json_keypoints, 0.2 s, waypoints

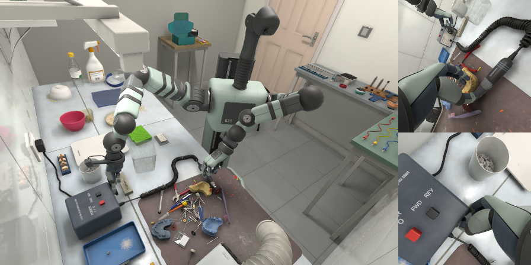R 466 -505 48, 64 19 -75, -65 -39 -65, 2, tips 14 29 104, 15 49 105, 6 38 53, -8 36 46. L 380 -139 59, 14 7 -99, -41 91 0, 30, tips 13 -18 105, 20 -61 105, 5 -60 105, -8 -34 56. Base. Camera 942 -295 728, -77 12 -62, 6 99 11
{"right": {"points": [389.3, -528.0, 138.1, 472.9, -500.8, 55.6, 458.6, -509.5, 41.2], "thumb": [14.0, 28.8, 103.6], "index": [14.5, 48.9, 105.3], "middle": [5.7, 38.1, 52.6], "ring": [-8.4, 36.4, 46.5]}, "left": {"points": [363.0, -146.8, 177.5, 370.0, -116.1, 59.0, 390.2, -161.5, 58.9], "thumb": [12.8, -18.2, 104.6], "index": [19.7, -60.6, 105.0], "middle": [5.2, -60.5, 105.3], "ring": [-8.4, -33.7, 55.5]}, "base": [0.0, 0.0, 0.000]}

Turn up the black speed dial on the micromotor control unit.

{"right": {"points": [389.4, -529.3, 138.0, 473.3, -502.0, 55.8, 458.4, -511.0, 40.8], "thumb": [15.1, 27.6, 103.7], "index": [15.6, 50.1, 105.4], "middle": [5.7, 38.1, 52.5], "ring": [-8.3, 36.5, 46.4]}, "left": {"points": [362.4, -147.2, 177.5, 369.6, -116.3, 59.1, 389.9, -161.6, 59.0], "index": [19.7, -59.8, 105.0], "middle": [5.2, -60.4, 105.3], "ring": [-8.1, -33.4, 56.1]}, "base": [0.0, 0.1, 0.000]}
